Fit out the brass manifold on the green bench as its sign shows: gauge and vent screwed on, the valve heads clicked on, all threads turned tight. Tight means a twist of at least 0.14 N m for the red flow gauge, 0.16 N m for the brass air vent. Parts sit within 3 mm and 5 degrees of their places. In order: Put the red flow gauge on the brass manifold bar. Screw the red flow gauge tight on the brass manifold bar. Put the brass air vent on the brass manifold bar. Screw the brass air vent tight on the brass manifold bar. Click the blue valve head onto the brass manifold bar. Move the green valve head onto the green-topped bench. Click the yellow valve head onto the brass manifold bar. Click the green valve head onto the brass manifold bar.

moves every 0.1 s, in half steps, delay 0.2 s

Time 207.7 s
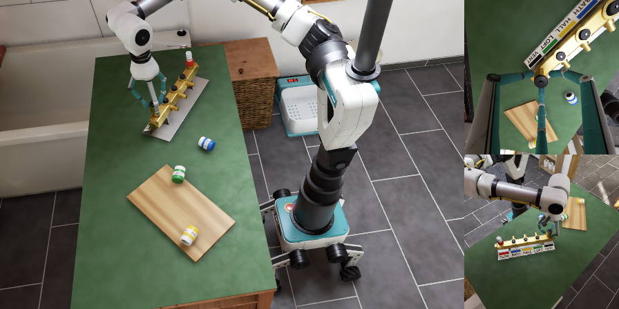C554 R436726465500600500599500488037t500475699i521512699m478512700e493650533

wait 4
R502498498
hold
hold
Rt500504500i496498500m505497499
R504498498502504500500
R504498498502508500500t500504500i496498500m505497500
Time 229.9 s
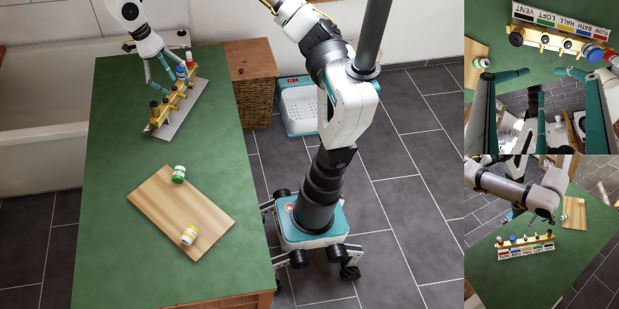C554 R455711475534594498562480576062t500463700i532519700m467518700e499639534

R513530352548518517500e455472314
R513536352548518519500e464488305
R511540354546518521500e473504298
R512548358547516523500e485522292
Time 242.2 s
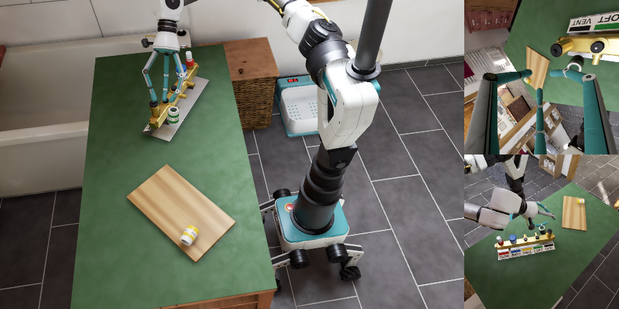C554 R448711456489571430578549538046t500470699i524514698m472511699e522670566

R539508351502490524500m501502501
R541512351504490524500
R539516351504492522500e426456425
R539518351504492522500
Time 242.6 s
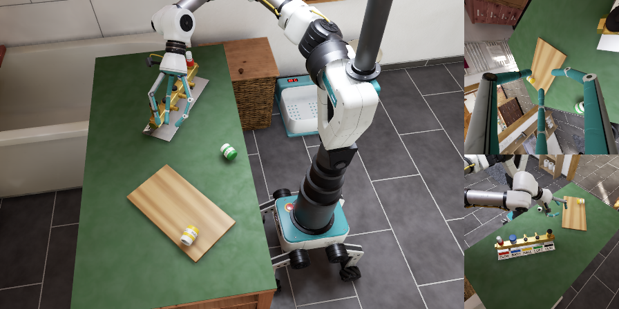C554 R453712432484571431569558543050t500469699i527516699m473515699e512665559

R539522351506492521500
R539526353506490523500
R539532353506490523500e430440366
R538534355506490523500e439438353
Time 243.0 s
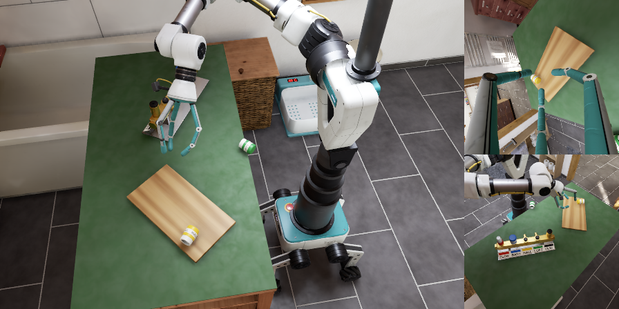C554 R459716407478571433559564549050t500469699i527516699m473515700e499656544

R538540357506492521500
R536546362508492521500
R537556366508492521500
R534564376508492523500e464504345
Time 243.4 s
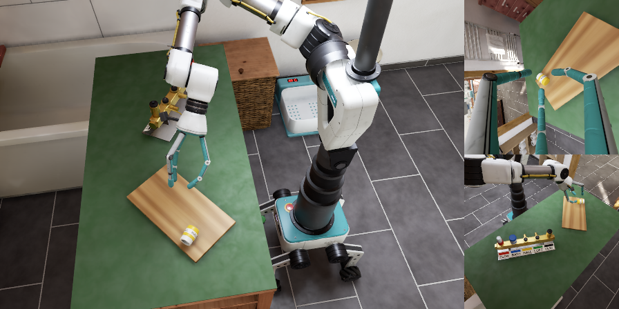C554 R464722384473570434548569554050t500469699i527516699m473515700e487645519

R528568399506492519500e471524372
R523568425506494518500e478534400
R513556454503496512500e484536437
R510542477e489530467
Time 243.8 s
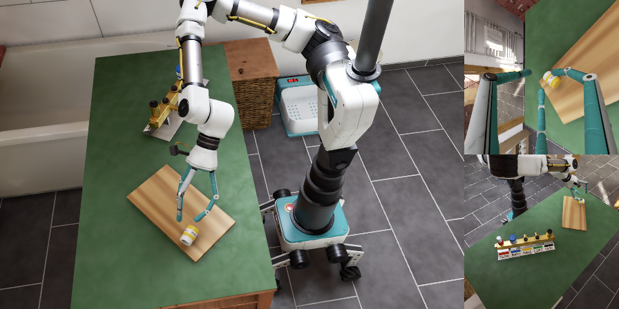C554 R468733364468570436537571560050t500469699i527516699m473515700e481644493

R505524491e495516486
Re498508496
hold
hold
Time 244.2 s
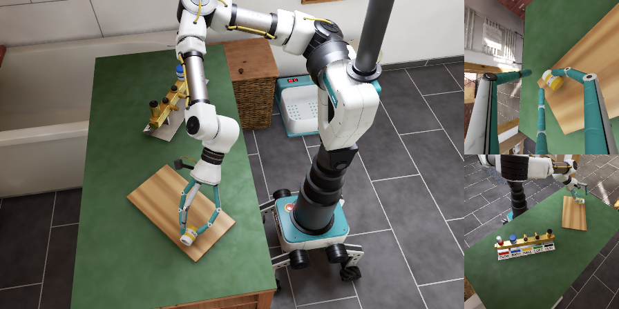C554 R469740360466569436533572561050t500469699i527516699m473515700e479649484

hold
hold
hold
hold
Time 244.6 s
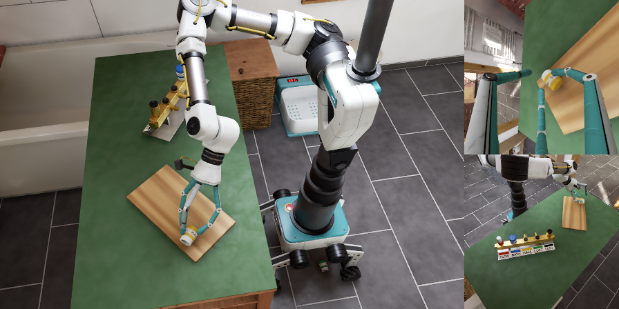C554 R469740360466569436533572561050t500469699i527516699m473515700e478649484

R502500498
hold
hold
hold
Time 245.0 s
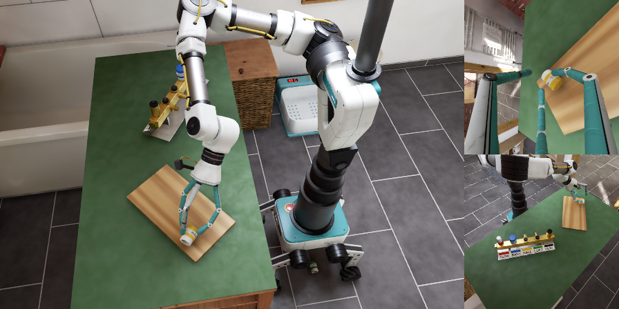C554 R469740360466569436533572561050t500469699i527516699m473515700e478649484

hold
hold
hold
hold
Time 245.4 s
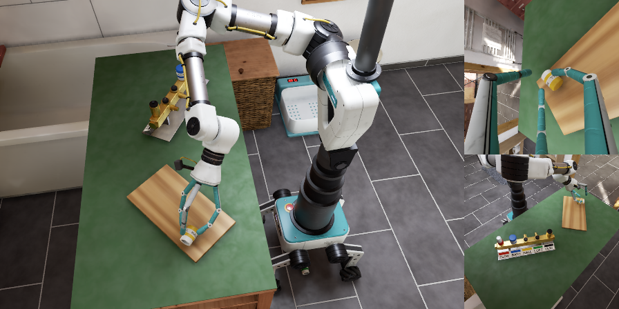C554 R469741360466569436533572561050t500469699i527516699m473515700e478649484

hold
hold
hold
hold
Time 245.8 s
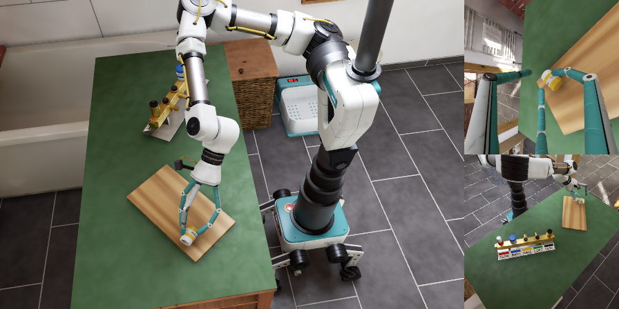C554 R469741360466569436533572561050t500469699i527516699m473515700e478649484

hold
hold
hold
hold
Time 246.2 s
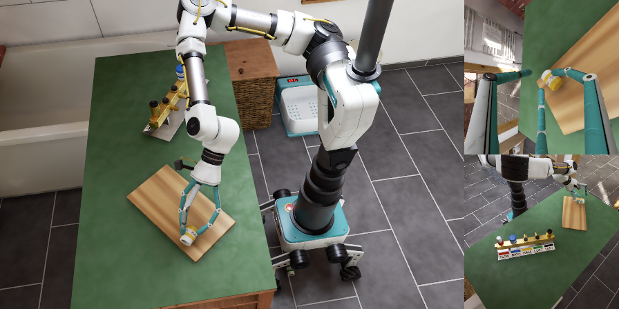C554 R469741360466569436533572561050t500469699i527516699m473515700e478649484

hold
hold
hold
hold
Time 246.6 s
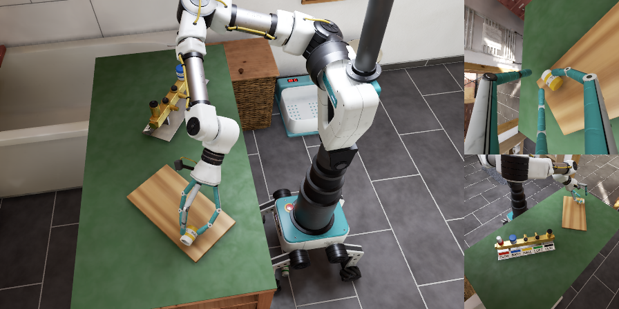C554 R469741360466569436533572561050t500469699i527516699m473515700e478649484

hold
hold
hold
hold
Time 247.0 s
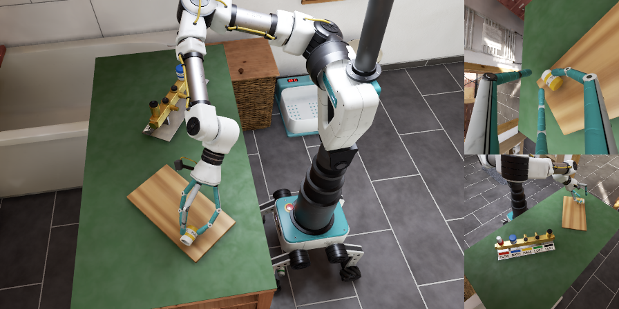C554 R469741360466569436533572561050t500469699i527516699m473515700e478649484

hold
hold
hold
hold
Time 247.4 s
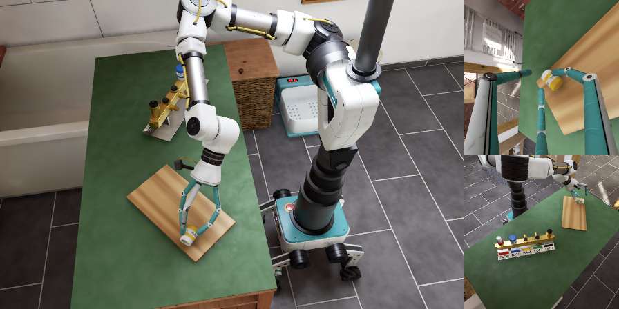C554 R469741360466569436533572561050t500469699i527516699m473515700e478649484

hold
hold
hold
hold
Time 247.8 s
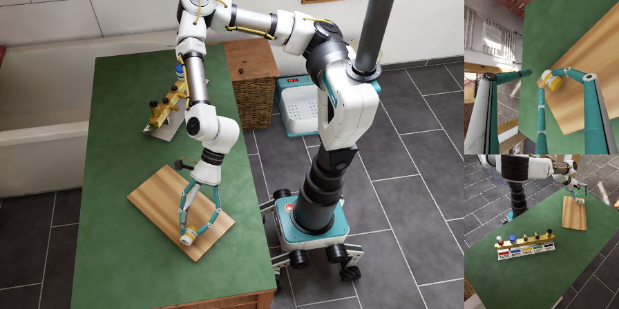C554 R469741360466569436533572561050t500469699i527516699m473515700e478649484

R504506500t500495500i504502500m496503499
R504514502
R504528502m496502500
R504536502
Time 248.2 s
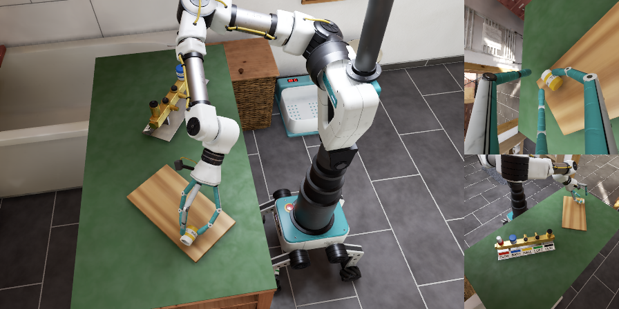C554 R469741360466569436533572561055t500466699i529517699m471517699e478650484

R504538500
R504536500
R504526500
R504518500e498512496
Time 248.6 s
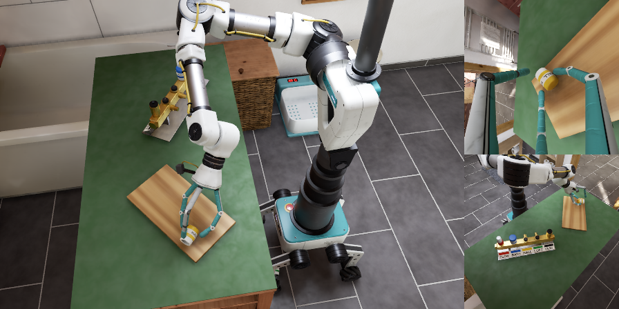C554 R470747361466569436533572561060t500464699i531518699m468518700e477654484

R502508498
R502504498
hold
hold
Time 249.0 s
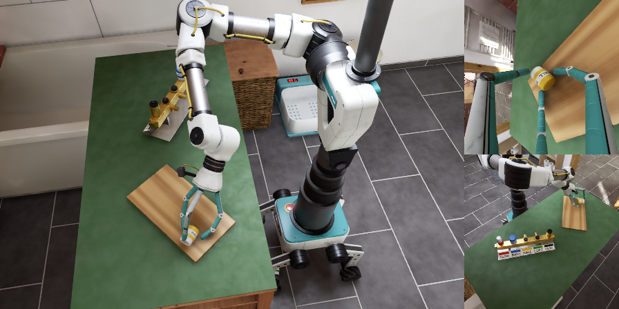C554 R470750361466569436533572561060t500464699i531518699m468518700e476657483

hold
Rt500504500i496498500m505498500
hold
Rt500504500i496498500m505498500
Rt500504500i496498500m504497500
Rt500504500i496498500m504497500
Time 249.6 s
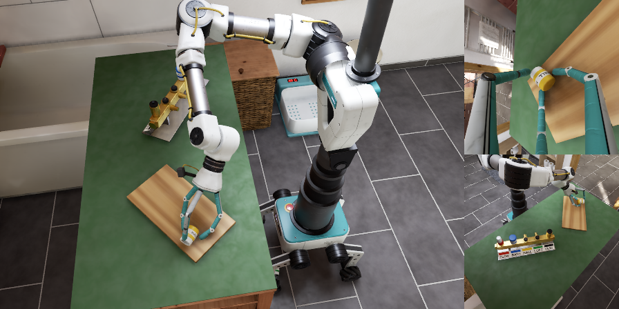C554 R470750361466569436533572561053t500467699i528516699m472517700e476657483

Rt500504500i496498500m504497500
Rt500504500i496498500m504497500
Rt500504500i496498500m505497500
Rt500504500i501500500m501500500
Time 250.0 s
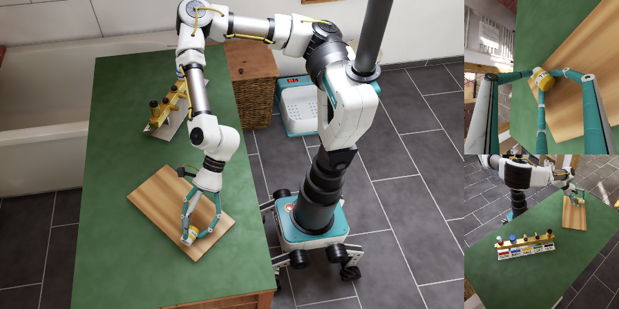C554 R470750361466569436533572561043t500472699i524514699m476514700e476657483

Ri496497499m505498499
Rt500510497i485492495m515492495
Rt500517494i475486491m525486490
R502490498t500520493i472485490m527485489
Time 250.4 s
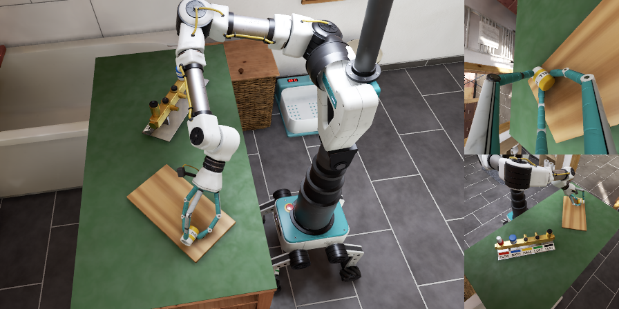C554 R470750361466569436533572561040t500475699i524514700m477513700e476657483

R502476498t500518494i473486490
R502450504499502494500t500516495i472486490
R499424512496508484500m527485490e515448533
R495404531493514471500m527486490e521440566
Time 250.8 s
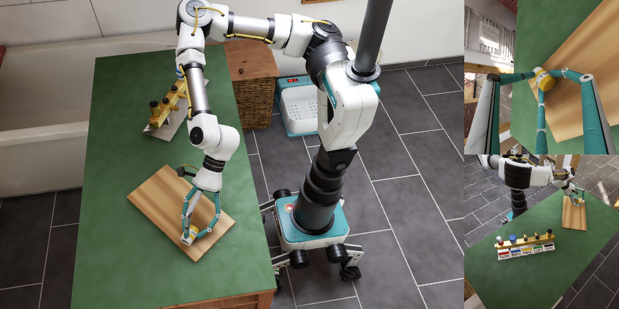C554 R470749361466569436533572561035t500478698i522512699m479512699e476656483

R489398553492520459500e524450596
R484402576489522453500e525478624
R479412593489524449500
R478424605491524449500
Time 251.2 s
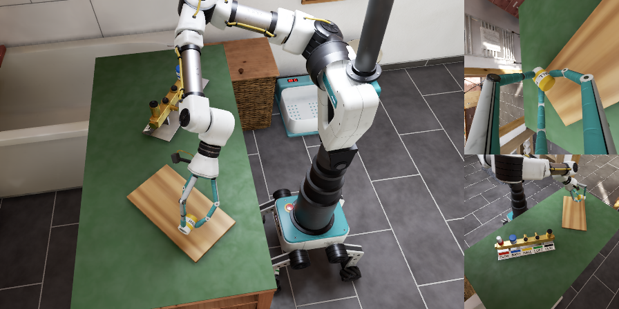C554 R469736365471572437547568556035t500478698i522513699m479511699e479648492

R479434613493524448500
R480444617495526448500
R480450619497526448500i472487490m528487490
R480456621499526448500
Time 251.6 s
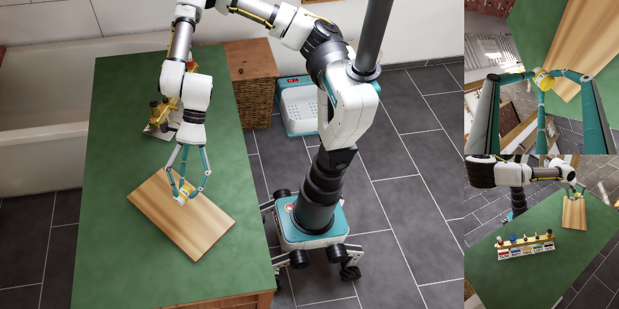C554 R466723382483575436572554545035t500478698i522513699m479511699e484650515

R480460623501526450500e548536596
R479464625501526450500e551528585
R477468625503526451500e550520577
R477472625505526451500
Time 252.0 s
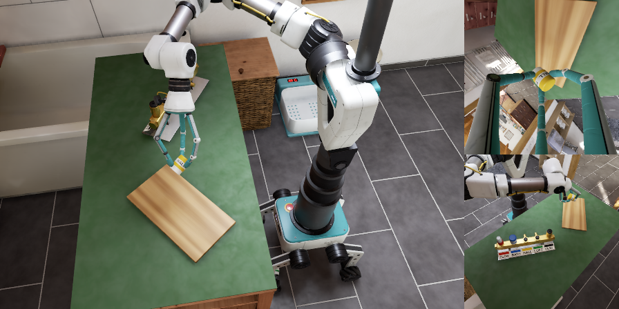C554 R463716403496577437590530531035t500478698i522513699m479512699e491657534

R477476627507526451500
R477478627509526451500
R477480627511526453500
R477482627513526452500t500515496i471488490m529488490
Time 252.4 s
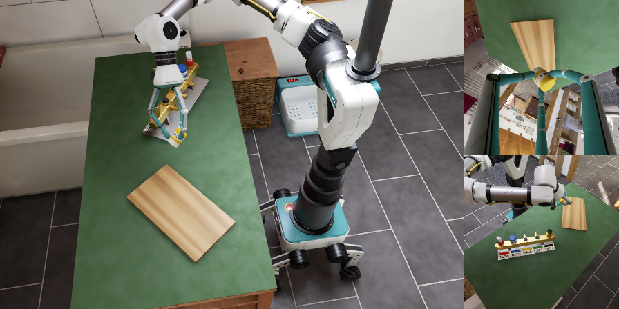C554 R459711424509578438598503517035t500478698i522513699m479512699e499660545

R477486627513526452500e525502524
R477490627515526452500e518502518
R477494629517526454500e513496511
R477496627519526454500
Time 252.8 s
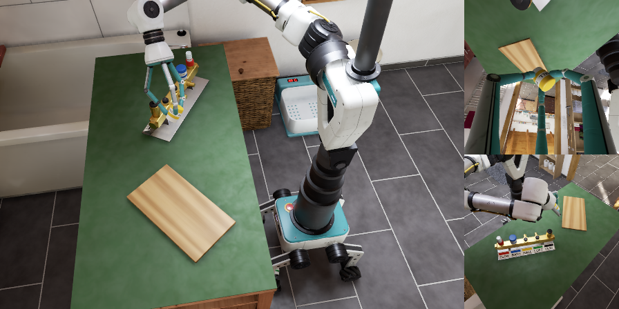C554 R456708446521578440597475501035t500478698i522513699m479512699e504661551

R477498627521526454500
R479504625523526453500
R478510623525526453500
R478518617527526453500
